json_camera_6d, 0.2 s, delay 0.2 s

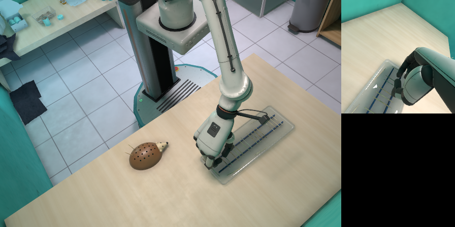R 180 158 987, 28 54 79, -73 66 -20, 0, tips 24 52 154, 26 81 157, 9 62 105, -14 57 94, -31 55 85. Base. Camera 954, -11 -54 -83
{"arm": {"position": [0.180, 0.158, 0.987], "rotation": [0.630, 0.523, -0.575, -0.726, 0.659, -0.196], "gripper": 0.000, "thumb": [0.024, 0.052, 0.154], "index": [0.026, 0.081, 0.157], "middle": [0.009, 0.062, 0.105], "ring": [-0.014, 0.057, 0.094], "little": [-0.031, 0.055, 0.085]}, "base": [0.000, 0.000, 0.000]}

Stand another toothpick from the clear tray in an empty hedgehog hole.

{"arm": {"position": [0.179, 0.161, 0.994], "rotation": [0.630, 0.523, -0.574, -0.726, 0.660, -0.196], "gripper": 0.001, "thumb": [0.024, 0.052, 0.154], "index": [0.026, 0.081, 0.157], "middle": [0.009, 0.062, 0.105], "ring": [-0.014, 0.057, 0.093], "little": [-0.030, 0.056, 0.084]}, "base": [0.000, 0.000, 0.000]}
